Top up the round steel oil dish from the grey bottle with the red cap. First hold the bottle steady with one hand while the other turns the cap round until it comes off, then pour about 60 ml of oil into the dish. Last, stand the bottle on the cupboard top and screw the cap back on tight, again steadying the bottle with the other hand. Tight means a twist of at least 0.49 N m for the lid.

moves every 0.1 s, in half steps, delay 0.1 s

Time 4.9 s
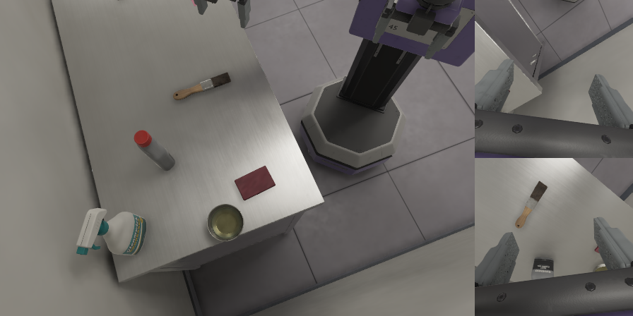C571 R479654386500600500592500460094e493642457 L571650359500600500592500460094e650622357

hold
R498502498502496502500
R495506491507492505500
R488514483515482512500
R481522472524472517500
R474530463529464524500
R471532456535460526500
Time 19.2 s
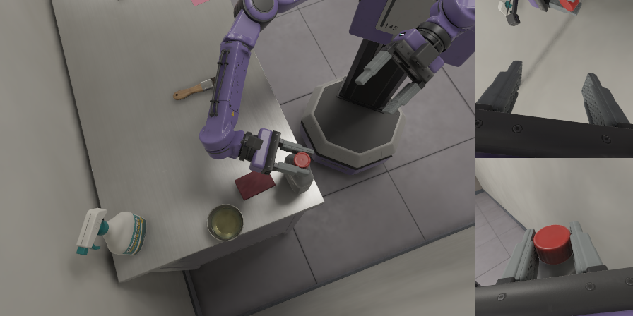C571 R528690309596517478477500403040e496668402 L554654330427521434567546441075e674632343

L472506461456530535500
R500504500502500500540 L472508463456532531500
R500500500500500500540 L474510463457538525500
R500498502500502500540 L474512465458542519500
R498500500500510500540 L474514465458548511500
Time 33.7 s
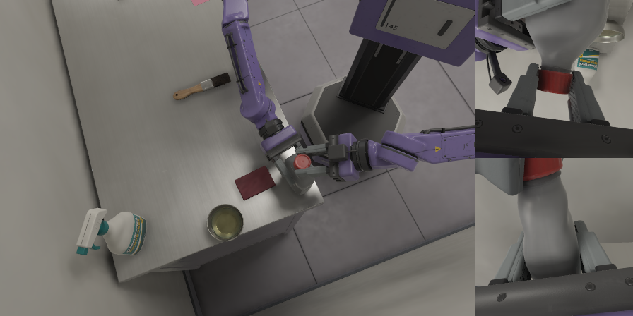C571 R526711306553516416415500447051e483675430 L521691309414550495505499400038e650664327

L500502496502440500500e469342575
L503504494502442498500e454366583
L503504494502438498500
L503504492502432500500e445450560
L505502493502428500500e437472553
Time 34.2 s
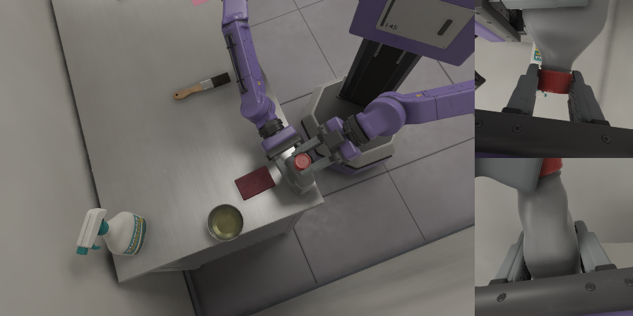C571 R526711306553515416415500447051e482675429 L521691308425550458549499413038e642639342

L505502493502428500500
L505504493502428500500
L502504496500434500500
L502504498500446500500
L502504500500462500500
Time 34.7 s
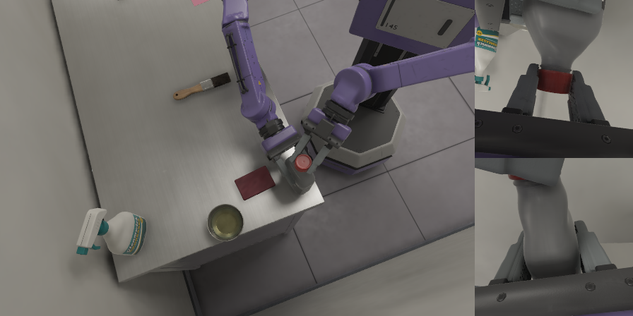C571 R526711306553516416415500447051e483675429 L522691307453550427584500446038e627637354

hold
hold
hold
hold
hold
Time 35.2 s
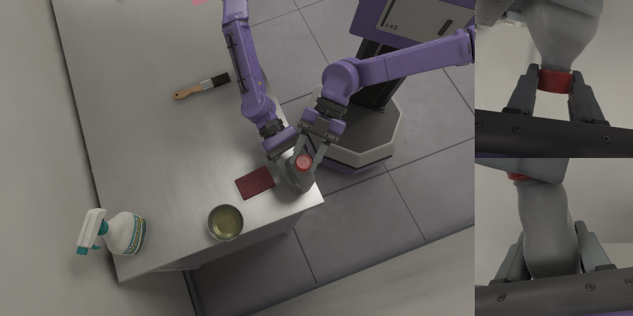C571 R526711306553516417415500447051e483674429 L523691307460549423589500454038e624637357

L498502502
L498498502
L498492500
L498488502
L498486502500498500500e502502496
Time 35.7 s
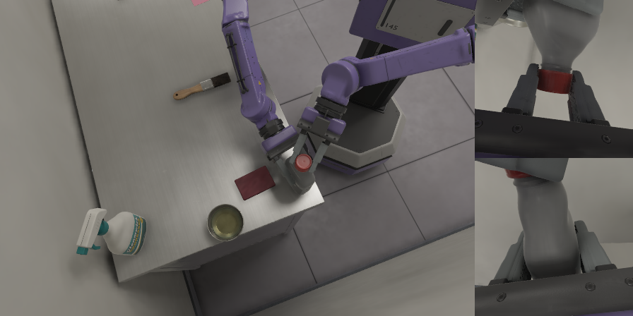C571 R526711306553516417415500447051e483675429 L522690307460550423589500454038e624637357

L498486500
L500486500
L500486500
L500488500
hold
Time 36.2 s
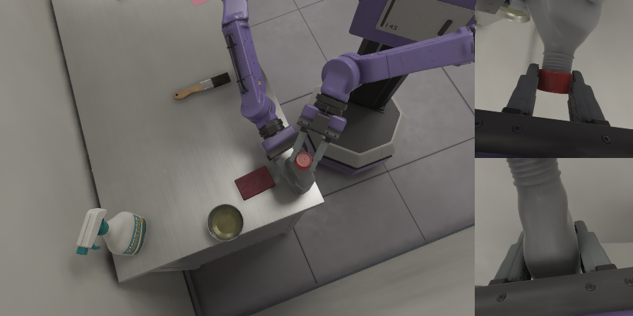C571 R526711306553516417415500447051e483675429 L522687307461550423589500455038e624637357

hold
hold
hold
L498490500500506500500
R500504500 L498480500500512500500
